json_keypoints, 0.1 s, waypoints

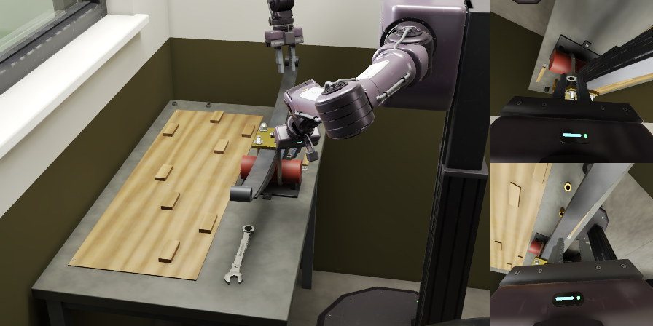R 410 -285 253, -13 20 -97, -82 -57 -1, 29. L 349 93 154, 26 -51 -82, 90 44 1, 18. Base. Camera 153 1669 988, 17 -86 -48, -98 -19 -1
{"right": {"points": [426.6, -309.9, 369.1, 430.6, -271.4, 252.9, 390.4, -299.4, 252.6]}, "left": {"points": [318.4, 153.3, 252.6, 366.0, 100.9, 153.9, 332.0, 84.3, 153.6]}, "base": [0.0, 0.0, 0.000]}

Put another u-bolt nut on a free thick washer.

{"right": {"points": [425.5, -309.9, 369.6, 429.7, -271.8, 253.4, 389.3, -299.3, 253.1]}, "left": {"points": [341.2, 131.7, 292.0, 372.4, 71.4, 192.5, 353.4, 65.2, 192.3]}, "base": [-0.1, 0.0, 0.000]}
